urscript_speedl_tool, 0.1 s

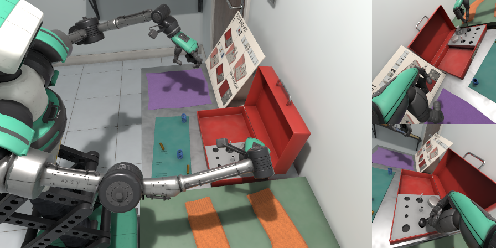R 149 723 561, -20 96 21, 42 -11 90, 0, tips 15 39 124, 17 55 125, 6 44 67, -10 41 60, -21 41 54. L -16 642 965, 0 100 1, -91 0 40, 29, tips 16 -17 107, 16 -77 108, 7 -44 74, -10 -40 65, -21 -40 59. Base. Camera 836, -2 70 71, 100 3 0

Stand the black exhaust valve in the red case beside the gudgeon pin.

speedl(in_tool([0.000, 0.000, 0.000, 0.00, 0.00, 0.00]), a=5) # right
rq_move(255) # right
set_thumb([0.000, 0.000, 0.000]) # right
set_index([0.000, 0.000, 0.000]) # right
set_middle([0.000, 0.000, 0.000]) # right
set_ring([0.000, 0.000, 0.000]) # right
set_little([0.000, 0.000, 0.000]) # right
speedl(in_tool([0.000, 0.000, 0.000, 0.00, 0.00, 0.00]), a=5) # left
rq_move(179) # left
set_thumb([0.000, 0.000, 0.000]) # left
set_index([0.000, 0.000, 0.000]) # left
set_middle([0.000, 0.000, 0.000]) # left
set_ring([0.000, 0.000, 0.000]) # left
set_little([0.000, 0.000, 0.000]) # left
set_base([0.000, 0.000, 0.00])
